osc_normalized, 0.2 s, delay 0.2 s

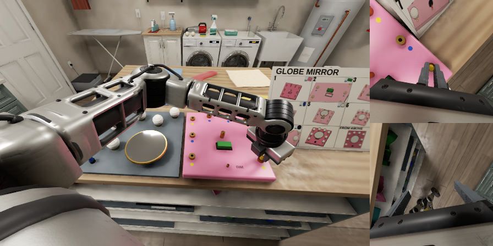R 273 -402 1015, 15 -8 -98, -50 -87 0, 110. L 467 -68 958, 28 -20 -94, -57 -82 0, 13. Base. Head 28 43. Camera 113 39 1350, 65 34 -68, 47 -88 0

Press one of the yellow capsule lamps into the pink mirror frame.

[0.000, 0.000, 0.000, 0.000, 0.000, 0.000, -1.00, -0.004, 0.006, 0.040, 0.000, 0.000, 0.000, 0.57, 0.000, 0.000, 0.000, 0.000, 0.000]
